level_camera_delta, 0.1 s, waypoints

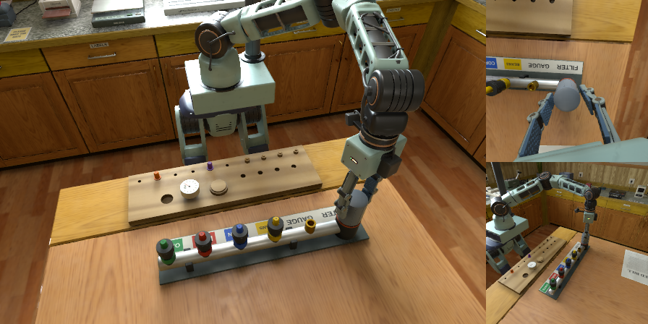R 232 574 443, 0 100 0, 85 0 52, 61. Base. Camera 694, -1 71 70, 100 2 0

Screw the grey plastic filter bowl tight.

R500499500500453500500 B500500500
